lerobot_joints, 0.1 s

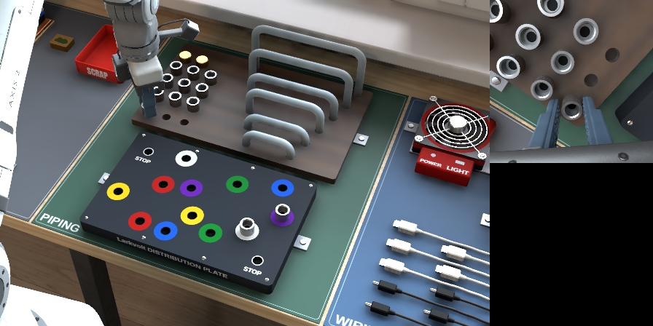R joints -3 51 95 -1 34 57, 633 29 19, 0 0 -100, -81 -59 0, 25. Torso joints 495. Camera -251 -409 939, 64 19 -74, 27 -96 -1
{"j1.pos": -3.0, "j2.pos": 50.6, "j3.pos": 95.2, "j4.pos": -0.5, "j5.pos": 34.0, "j6.pos": 57.4, "grip.pos": 23, "t1.pos": 495.4}

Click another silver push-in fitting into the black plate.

{"j1.pos": -3.0, "j2.pos": 50.6, "j3.pos": 95.2, "j4.pos": -0.5, "j5.pos": 34.1, "j6.pos": 57.4, "grip.pos": 0, "t1.pos": 495.4}
